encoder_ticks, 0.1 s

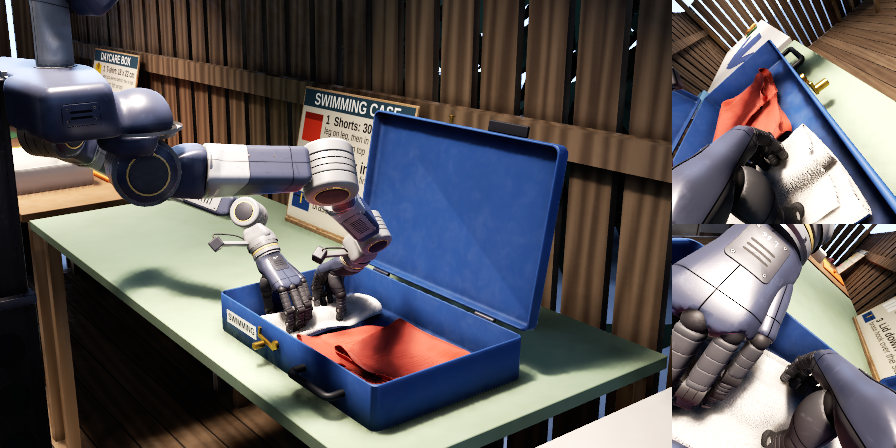R joints 14 82 -128 49 -17 44 88, 557 -28 27, 0 7 -100, 4 100 7, 62, tips 15 10 125, 21 87 126, 4 87 126, -12 86 122, -28 89 109. L joints 30 61 -101 82 91 -42 -45, 433 -29 29, 1 -7 -100, -4 100 -7, 55, tips 15 -14 124, 21 -84 125, 4 -84 125, -13 -84 121, -28 -87 109. Torso joints 632. Base. Camera -431 -1433 716, 56 78 -28, 81 -58 -1
2210,2977,587,2605,1854,2546,3052,62,15,10,125,21,87,126,4,87,126,-12,86,122,-28,89,109,2387,2744,894,2976,3080,1570,1535,55,15,-14,124,21,-84,125,4,-84,125,-13,-84,121,-28,-87,109,632,0,0,2048

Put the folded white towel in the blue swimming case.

2209,2972,586,2599,1853,2550,3050,77,15,-1,124,21,93,125,4,93,125,-12,89,122,-28,91,108,2393,2740,893,2972,3086,1566,1523,72,17,1,124,21,-85,125,4,-85,125,-13,-86,121,-27,-88,109,631,0,0,2048
